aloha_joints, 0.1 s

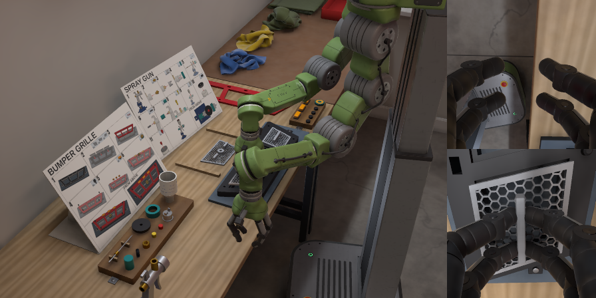R joints -46 3 37 51 144 111 25, 394 129 66, 0 0 -100, -97 26 0, 1, tips 18 -9 146, 18 8 146, -18 8 146, -18 -9 146. L joints 47 -12 43 74 132 131 -110, 346 481 117, 0 0 -100, 96 -27 0, 29, tips 18 23 146, 18 -23 146, -18 -23 146, -18 23 146. Torso joints 833. Base. Camera 225 1590 1209, 14 -80 -58, -99 -17 0
[0.818, -0.207, 0.742, 1.286, 2.305, 2.294, -1.924, 0.23, 0.018, 0.023, 0.146, 0.018, -0.023, 0.146, -0.018, -0.023, 0.146, -0.018, 0.023, 0.146, -0.806, 0.057, 0.648, 0.887, 2.507, 1.945, 0.437, 0.01, 0.018, -0.009, 0.146, 0.018, 0.008, 0.146, -0.018, 0.008, 0.146, -0.018, -0.009, 0.146, 0.833, 0.000, 0.000, 0.000]

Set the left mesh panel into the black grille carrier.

[0.818, -0.207, 0.742, 1.286, 2.305, 2.294, -1.924, 0.23, 0.018, 0.023, 0.146, 0.018, -0.024, 0.146, -0.018, -0.024, 0.147, -0.018, 0.024, 0.147, -0.802, 0.059, 0.635, 0.888, 2.525, 1.925, 0.443, 0.00, 0.018, 0.016, 0.132, 0.018, -0.024, 0.125, -0.018, -0.026, 0.124, -0.018, 0.024, 0.124, 0.833, 0.000, 0.000, 0.000]
